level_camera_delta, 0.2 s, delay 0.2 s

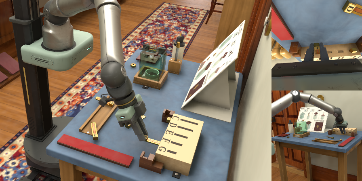R 70 646 739, 46 87 -18, 36 0 93, 15. Camera 1493, 4 54 84, 100 -7 0

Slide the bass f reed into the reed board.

R543501484500500499485
